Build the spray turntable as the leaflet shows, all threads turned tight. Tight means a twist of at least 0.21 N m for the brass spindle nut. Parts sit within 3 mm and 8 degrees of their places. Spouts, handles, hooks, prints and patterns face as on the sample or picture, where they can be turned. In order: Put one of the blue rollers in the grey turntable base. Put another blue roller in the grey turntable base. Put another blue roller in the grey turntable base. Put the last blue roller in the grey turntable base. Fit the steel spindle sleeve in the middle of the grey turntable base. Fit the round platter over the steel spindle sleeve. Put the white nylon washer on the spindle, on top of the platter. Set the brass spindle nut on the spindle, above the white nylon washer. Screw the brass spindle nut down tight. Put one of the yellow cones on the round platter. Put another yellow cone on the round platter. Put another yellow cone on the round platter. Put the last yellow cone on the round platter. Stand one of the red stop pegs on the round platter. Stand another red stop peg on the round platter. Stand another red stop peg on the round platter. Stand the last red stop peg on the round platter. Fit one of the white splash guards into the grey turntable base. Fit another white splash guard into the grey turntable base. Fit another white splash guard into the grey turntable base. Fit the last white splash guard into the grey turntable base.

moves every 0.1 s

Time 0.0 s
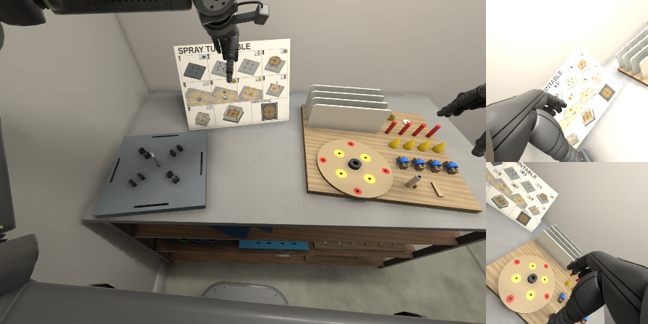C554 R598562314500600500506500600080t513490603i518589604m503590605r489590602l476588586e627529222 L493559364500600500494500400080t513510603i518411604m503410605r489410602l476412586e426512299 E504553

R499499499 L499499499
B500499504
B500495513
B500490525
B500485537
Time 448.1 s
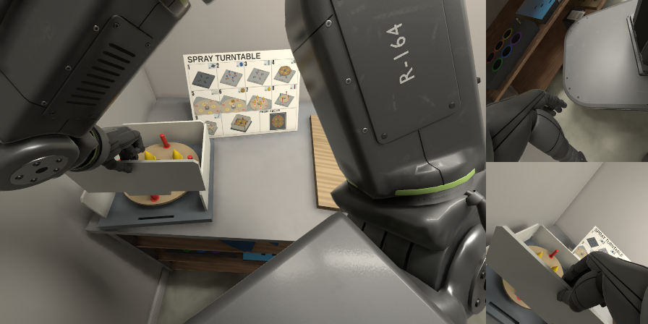C553 R444578303501600504492496600000t512532604i519545605m505544605r492535547l481535542e509495300 L440738207487589455475454415080t513510603i518411604m503410605r489410602l476412586e416619195 E468552

R476559479e454558526
R485560494e465557527
R493554504e477549524
R498542507e486536518
R501525505
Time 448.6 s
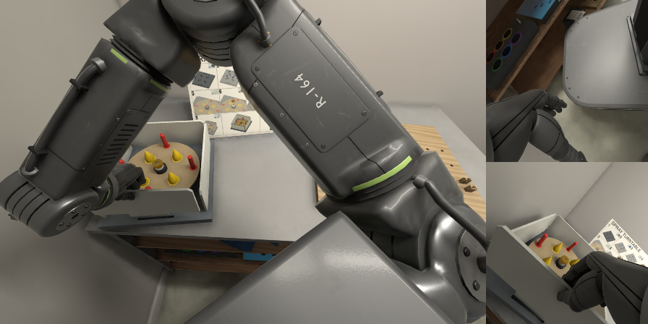C553 R438599301500600503491497600000t512532604i519545605m505544605r492535547l481535542e495515309 L440738207487589455475453415080t513510603i518411604m503410605r489410602l476412586e416619195 E468552

hold
hold
hold
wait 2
R501499500
R501501500501499501500t504536478r500501500
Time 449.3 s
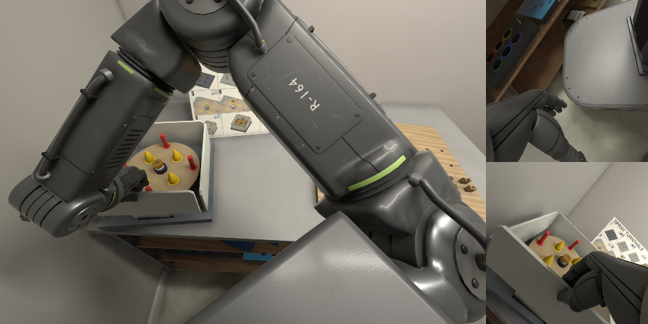C553 R438601301500600503491497600000t512532604i519545605m505544605r492535547l481535542e495518310 L440738207487589455475453415080t513510603i518411604m503410605r489410602l476412586e417619195 E468552

R500504500501497502500
R501508500501496503500e500508505
R503509500501497504500e502511509
R504508500501498504500e503511510
R504505500500499503500e502508507
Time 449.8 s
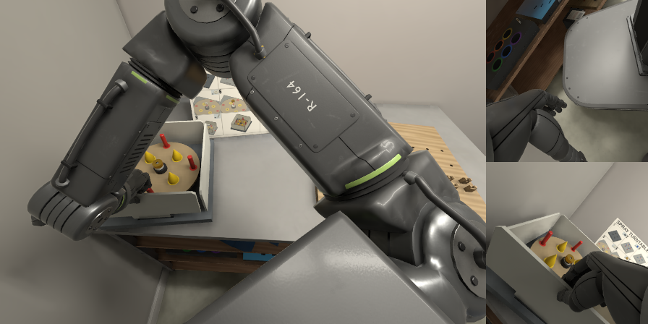C553 R438604302496600504488495599000t512532604i519545605m505544605r492536547l481535542e495520312 L440738207487589455475453415080t513510603i518411604m503410605r489410602l476412586e416619195 E468552

Re501503503
hold
hold
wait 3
R503499501
hold
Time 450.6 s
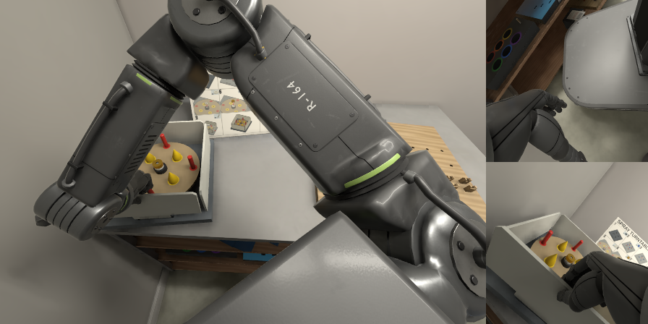C553 R439605302495600504487495599000t512532604i519545605m505544605r492536547l481535542e495521313 L440738207487589455475454415080t513510603i518411604m503410605r489410602l476412586e417619195 E468552

hold
hold
R502500500
R503501500
R503502500500501501500
R504502500t503535479i497483491
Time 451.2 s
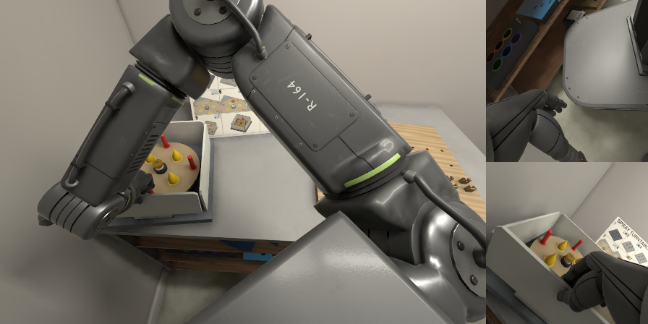C553 R439605302495600504488495599000t512532604i519545605m505544605r492536547l481535542e496521314 L440738207487589455475454415080t513510603i518411604m503410605r489410602l476412586e417619195 E468552

R504503500
R504503500
R504503500
R501504499500500498500
R498504499501500496500
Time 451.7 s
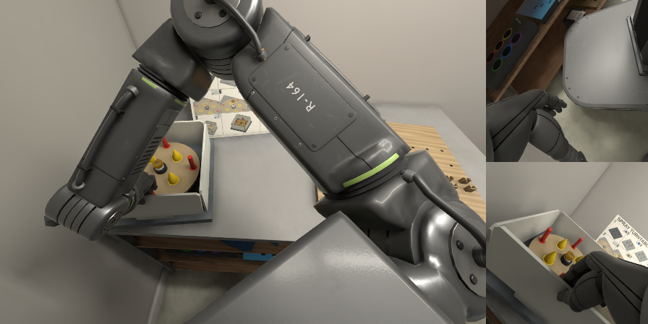C553 R440607302495600504488495599000t512532604i519545605m505544605r492536547l481535542e495522314 L440738207487589455475453415080t513510603i518411604m503410605r489410602l476412586e417619195 E468552

R497503499501500496500
R498501499
hold
hold
hold
R499502499500500499500
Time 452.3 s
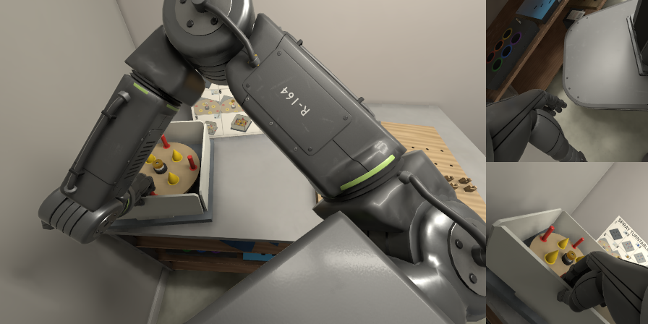C553 R439608302498600505488495599000t512532604i519545605m505544605r492536547l481535542e493523313 L440738207487589455475453415080t513510603i518411604m503410605r489410602l476412586e417619195 E468552

R498505498501501498500e492502493
R498507498e490503491
R499507498502500499500
R501505499
hold
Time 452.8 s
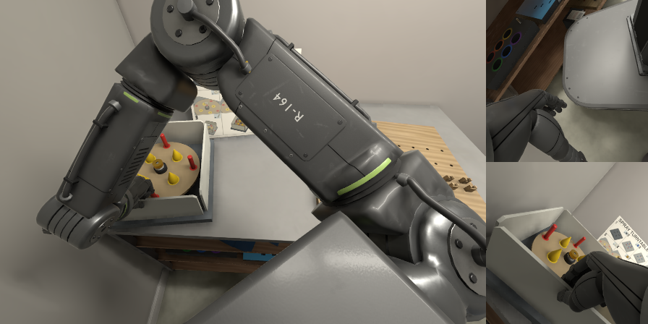C553 R438610301500600507489494599000t512532604i519544605m505544605r492536547l481535542e491524310 L440738207487589455475454415080t513510603i518411604m503410605r489410602l476412586e417618195 E468552

R502500499500500500500
hold
hold
R501500500
Rt501519492i498491496m499489494
Rt501500500i500499500m500499500
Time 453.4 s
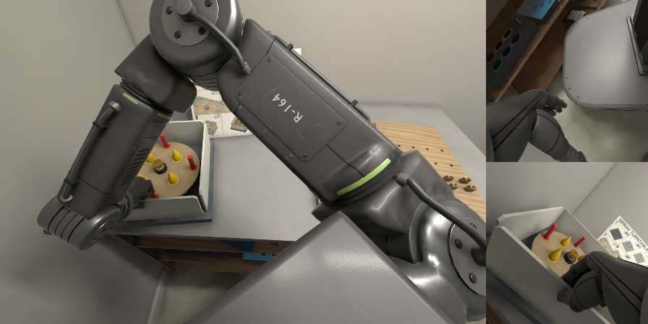C553 R438610301500600507489494599000t511531604i519545605m502544605r492536547l481535542e491524310 L440738207487589455475454415080t513510603i518411604m503410605r489410602l476412586e416619195 E468552

Rt500499500i500501500m501501500
Rt500499500i500502500m502502500
Rt500499500i500502500m501502500
Rt500498500i500503500m500503500
Rt501493500i500509500m500509500r500499503l500499503
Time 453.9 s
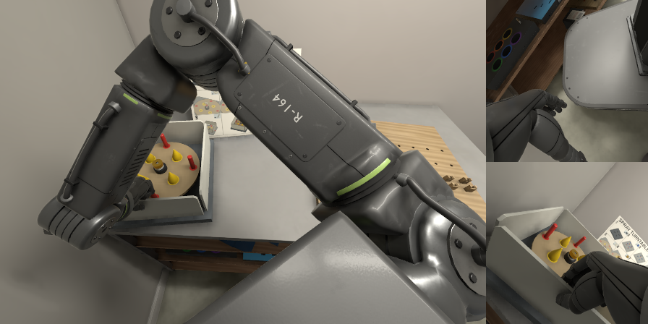C553 R438610301500600507489494599007t511528604i519548605m505548605r492536547l481535543e491524310 L440738207487589455475454415080t513510603i518411604m503410605r489410602l476412586e416618195 E468552

Rt501493500m500509500
Ri501506500m501507500r500498504l501498505
Ri501503500r500499504l501500503
Rr500500503l500500502
Rr500500503l500500501
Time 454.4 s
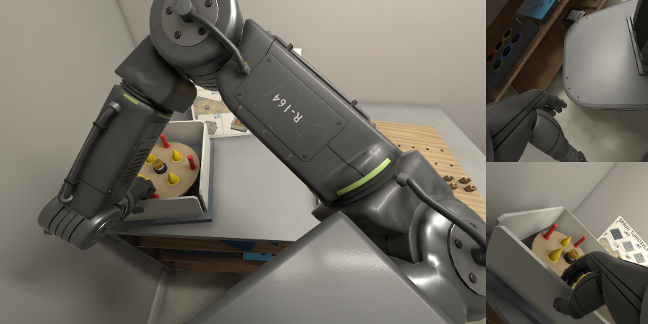C553 R438610301500600507489494599022t512522604i520556605m505557605r492534553l482534548e491524310 L440738207487589455475454415080t513510603i518411604m503410605r489410602l476412586e416618195 E468552

R501494499l500500501
R501484499r500500502l500500501
R503473500l500500501e509480497
R505465501500499500500r500500501e514473496
R514461504499495500500l501499501e525471504
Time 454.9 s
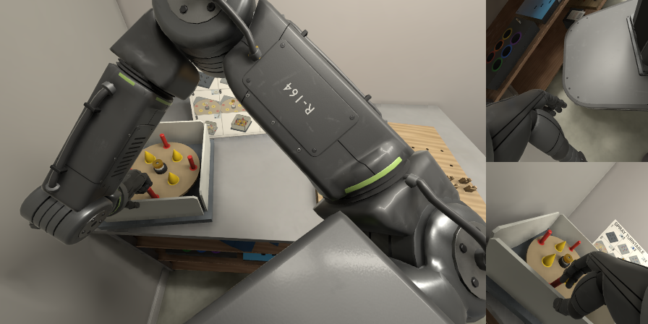C553 R439604301500600507488493599022t512522604i520557605m505557605r492534555l482534549e493519310 L440738207487589455475453415080t513510603i518411604m503410605r489410602l476412586e417619195 E468552

R528462508499489499500e540465509
R541464513498484499500e554456507
R549467515498480499500e566457508
R553468516498479500500e576465512
R554469516498478499500e584477516
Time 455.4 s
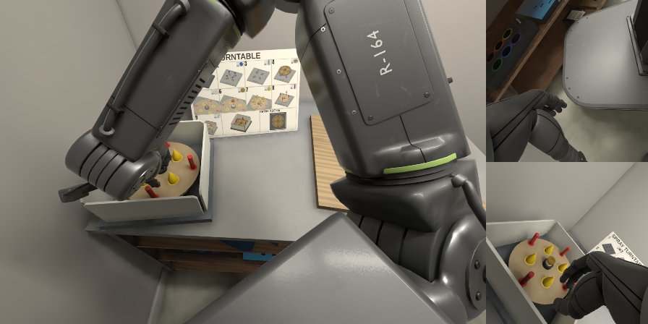C553 R455588307499600504464496593022t512522604i520557605m505557605r492534555l482533550e515503314 L440738207487589455475453415080t513510603i518411604m503410605r489410602l476412586e416618195 E468552

R555469516497478499500e591489518
R554470516497478499500e597502518
R549473514498480499500e591510513
R541478511498484499500
R529484507499488499500
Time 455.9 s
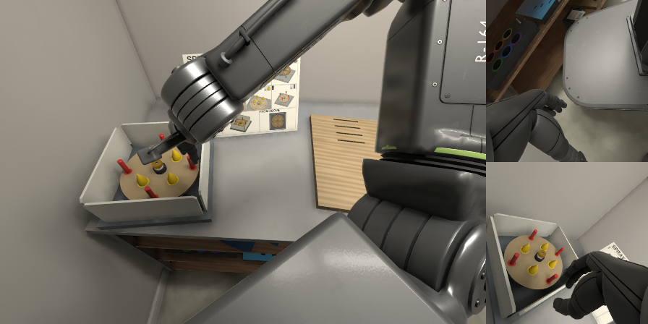C553 R474577313499600501440499580022t512522604i520557605m505557605r492534555l482533550e551502320 L439738207487588455475453415080t513510603i518411604m503410605r489410602l476412586e416619195 E468552

hold
hold
hold
R501499500500500500500
hold
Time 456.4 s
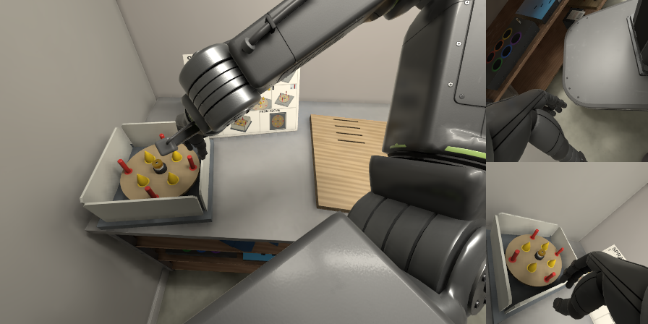C553 R477575314500600501437500577022t512522604i520557605m505557605r492534555l482533550e559505321 L440738207487589455475453415080t513510603i518411604m503410605r489410602l476412586e416618195 E468552

hold
Rt500497500i500503500m500503500
Rt500492500i500509500m500509500
Rt500486500i500514500m500514500
Rt500484500i500516500m500516500
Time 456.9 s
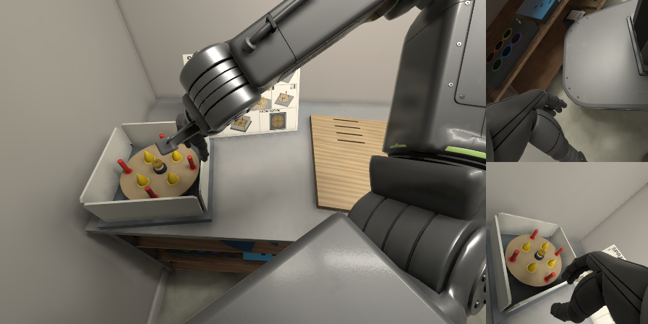C553 R477575314500600500437500577038t512514604i520565605m505565605r492534555l482533550e559505321 L440738207487589455475453415080t513510603i518411604m503410605r489410602l476412586e416618195 E468552

hold
Ri500505500m500505500
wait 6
R500500499
hold
hold
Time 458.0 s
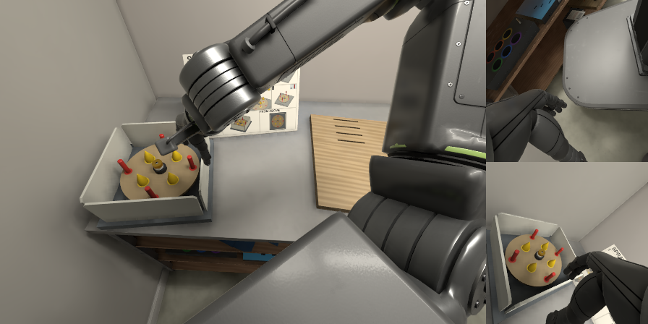C553 R477575314500600500437500578060t512503604i520575605m506575605r492534555l482533550e559505321 L440738207487589455475453415080t513510603i518411604m503410605r489410602l476412586e416618195 E468552

hold
hold
R501499499
hold
hold
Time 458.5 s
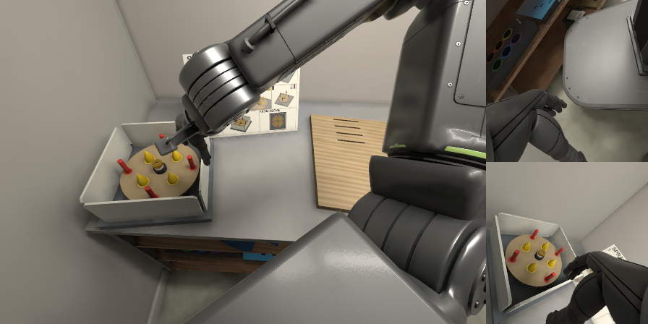C553 R477575314500600500437500578060t512503604i520575605m506575605r492534555l482533550e559505321 L440738207487589455475453415080t513510603i518411604m503410605r489410602l476412586e416618195 E468552

hold
hold
hold
hold
hold
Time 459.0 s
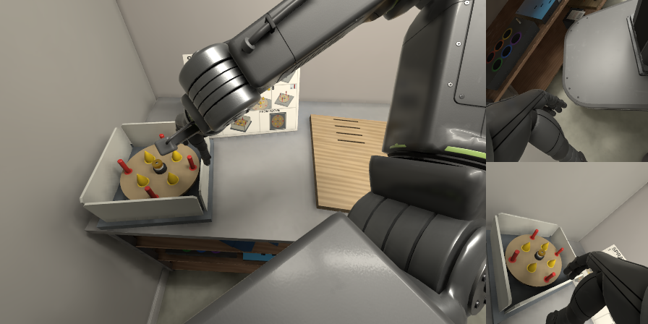C553 R477575314500600500437500578060t512503604i520575605m506575605r492534555l482533550e559505321 L440738207487589455475453415080t513510603i518411604m503410605r489410602l476412586e416618195 E468552

done
